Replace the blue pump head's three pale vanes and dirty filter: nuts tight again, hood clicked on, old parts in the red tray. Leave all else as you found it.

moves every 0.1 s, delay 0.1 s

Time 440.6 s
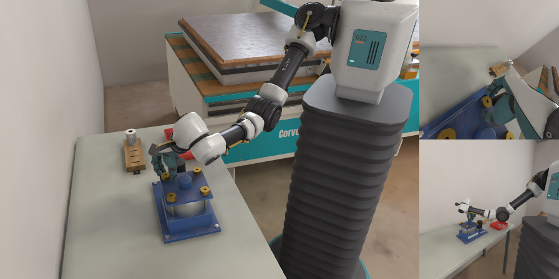C532 R467652446500600500431500572033t513523624i524571625m507571626r490541561l478540555e542619482

R500499499t501500500l500500502
Rr500500502
R501498501l500500502
Rr500501501
R501497501r500501501l501499502
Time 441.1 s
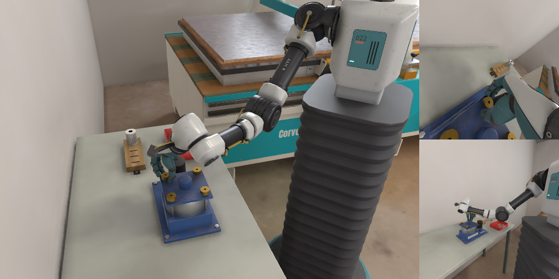C532 R467652445500600500431500572032t515523624i524570625m507570625r490539565l478540558e542619481

R502490500
R502481500
R503483501500493500500
R504489501500485500500
R507493502500475500500
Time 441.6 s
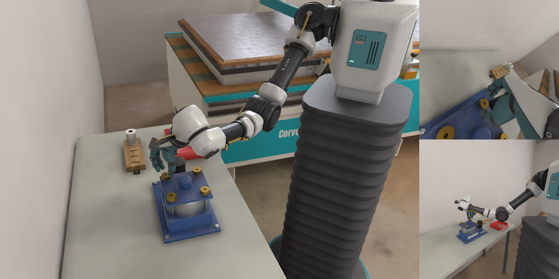C532 R467647445500600500426500567032t515523624i524570625m507570625r490540566l479539560e541619482

R508492503500467500500
R510492504500462500500
R511491503499460500500
R511492503499458501500
R511493503500459501500
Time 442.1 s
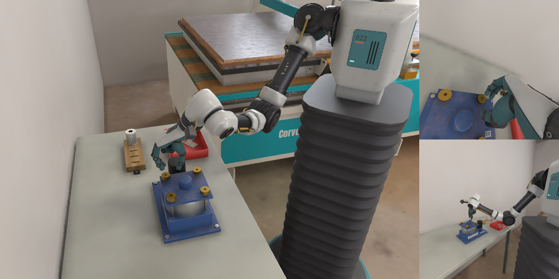C532 R471643446500600500400500507032t515523624i524570625m507570625r490540566l479539560e545629497

R512494503500459500500
R512495503500459499500
R513496503500459499500
R513497503500459500500
R513498503500459500500
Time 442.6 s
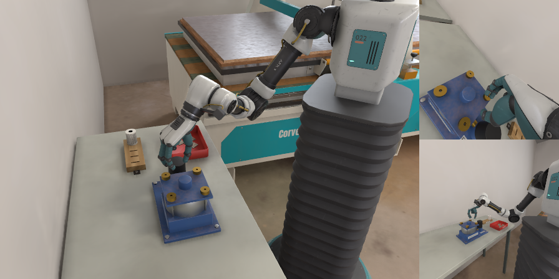C532 R478642448499600501429500430032t515523624i524570625m507570625r490540566l479539560e535628526

R512499503500460499500
R512500503499460499500
R511501503499459499500
R511502503500459499500
R510503503500460499500
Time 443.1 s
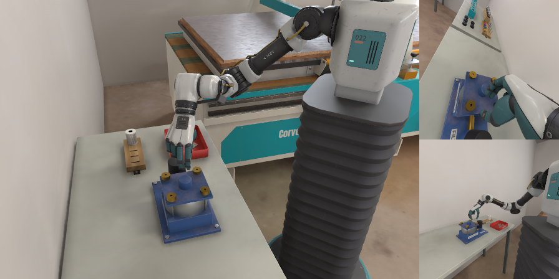C532 R484642450499600500490500400032t515523624i524570625m507570625r490540566l479539560e524616540

R510503502500459499500
R510504502500459500500
R509505502500460500500
R507506502500463499500
R505505501500469499500
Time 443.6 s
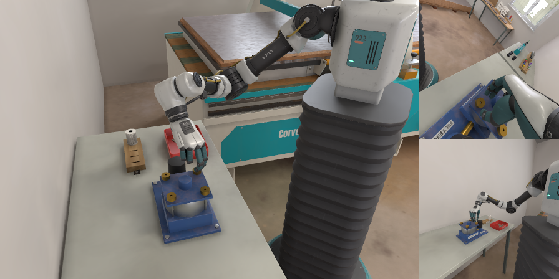C532 R489645452500600500561500421032t515523624i524570625m507570625r490540566l479539560e520614530

R504504500500477500500
R503506500500488501500
R502508501
R501509501
R501507501500500500500t500504500i500495500m500495500
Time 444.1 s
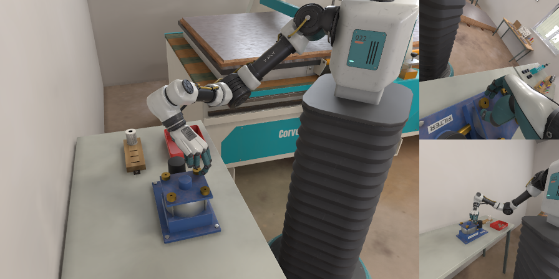C532 R490650452500600500581500441032t515523624i524570625m507570625r490540566l479539560e521616519

R501504500t500510500
R501501500i500495500m500495500
Rt500499500i500495500m500495500
Ri500499500m500495500
R502499500t501512497i499495498m500496498r500500499l500500499
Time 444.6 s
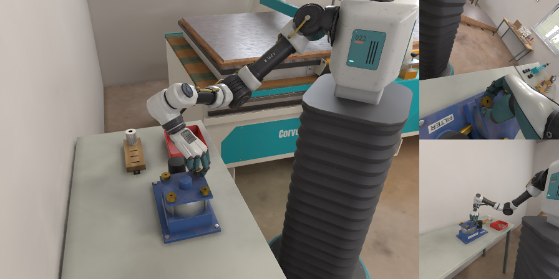C532 R489652452500600500581500441022t515527625i524565626m507564626r490540566l479539560e522617519

Rt503527491i498490496m499492495r500500497l500500497
Rt504536485i498485494m499487493l501500497
Rt505534486i498485495r500500497
R502498500500505500500r500500497l501501497
R502498500500525500500t506531487i497484495r500500497
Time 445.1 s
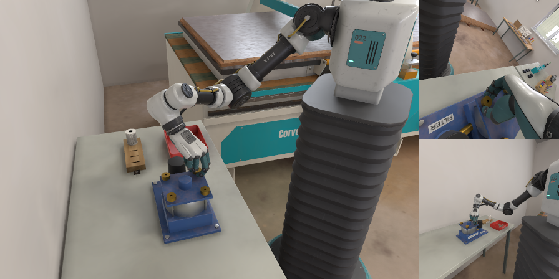C532 R489652452500600500580500440017t513531624i524564625m506562624r490540563l479539557e522617519

R502498500500545500500r500500497l500500498
R503498501500551500500i497483494r500500497l500500498
R503498500500549500500
R503499499499549500500
R503498498499549501500r499501498l500501498
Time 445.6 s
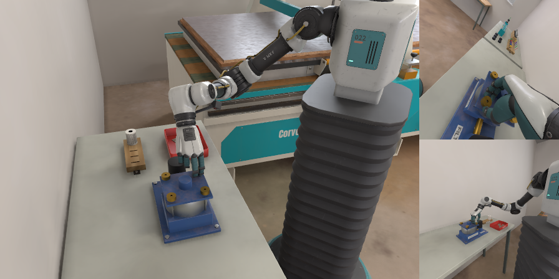C532 R489652452500600501514501401016t513531624i524564625m506562624r491540559l479540553e525617540

R503498498500549501500
R503498497500550500500t508532486
R502498497500551501500r500501499l500501499
R501498497500551501500
R501498497500551501500t513532486r500502499
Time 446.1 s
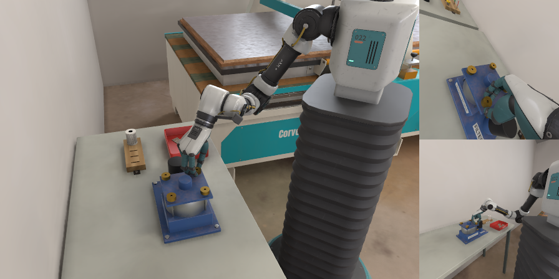C532 R490652452500600500430500429015t508532623i524562625m506562624r490541557l478541551e543632535

R500498498500554501500
R500498498501555500500t518531487
R499498499501556500500
R500498499501551501500t519529488i497487495
R501497498501531501500
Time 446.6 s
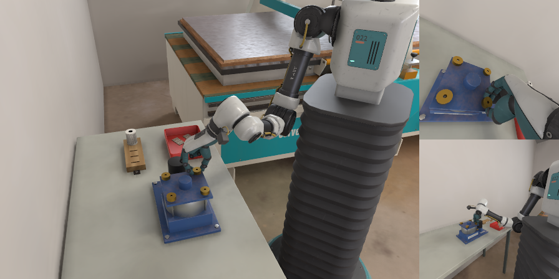C532 R490652453500600500404500527012t505534622i525561624m506560623r490543556l478541551e562637501

Rt522527489m499491497
R501497497500503500500t524525490i496487495m499492497
Rt523524491i496488496
Rt523522492m500493497
Rt515515495i497491497m500495498
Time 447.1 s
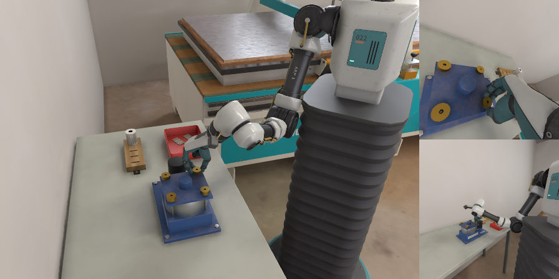C532 R490652452500600500407500536011t505535622i525562625m505560624r490543556l478541551e562636498

R500498497t505504499i499497499m500499499
Rt500499500i500501500m500501500
Rt501497500i501503500m500503500
R501498498500501500500t502494500i500506500m500505500
R501498498t508490502i500509500m501510501r500497503l500499501
Rt512490502i499505500m501510501r500498506l500498505
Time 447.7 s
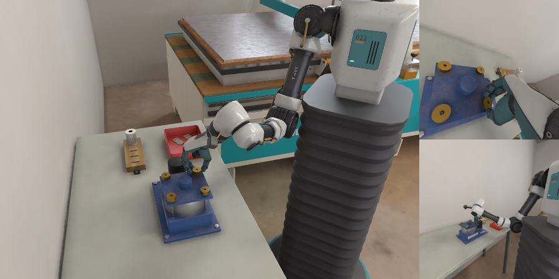C532 R490652452500600500407500537019t503530622i525565625m505564624r490543556l478541551e562636498

Rt510494502m501504501r500499505l500499504
Rt505499501r500500503l501499506
R502498501m500498500r500500502
R502498502t500502500r500500502l501499504
R502498502r500500502l500500502
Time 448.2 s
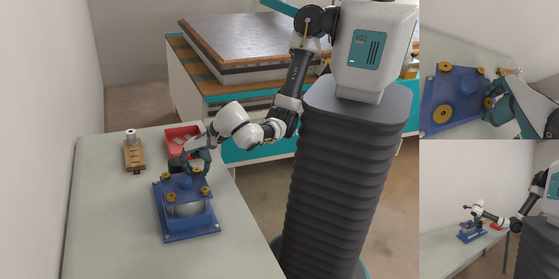C532 R490652452500600500407500538034t515522625i524570625m506571625r490540562l479539557e561636498

Rr500500502
Rr500500502
Rr500500502
R501497500
R502492500
R502488500
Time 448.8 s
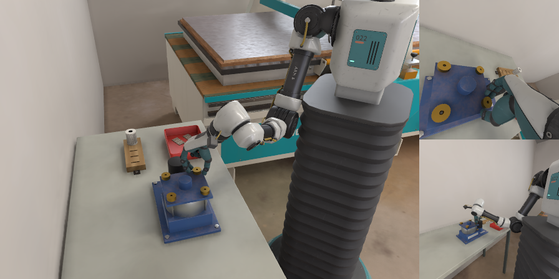C532 R490652452500600500407500538032t515523624i524570625m506571625r490540566l478539559e562636498

R501487500
R499488503
R493489509500497500500
R485491516500494500500t500490500i499510500m500510500
R478495524500492500500t500482500i499518500m500518500
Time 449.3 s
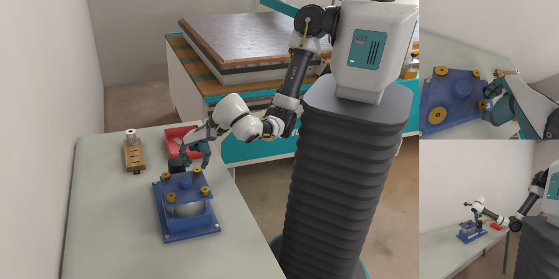C532 R488646454500600500407500536032t515523624i524570625m506571625r490540566l478539559e559635498

R474500528500491500500
R474505528500491500500
R478509524500491500500
R485512517500492501500
R492513510500495501500
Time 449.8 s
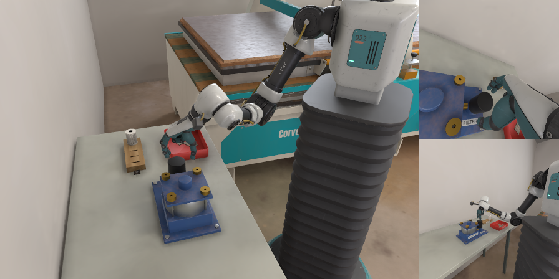C532 R474649468500600500402500519068t515505624i523588625m506588625r490540566l478539559e543633524

R498513503500498500500
R500512500
R501512499
R501511500
R501511500
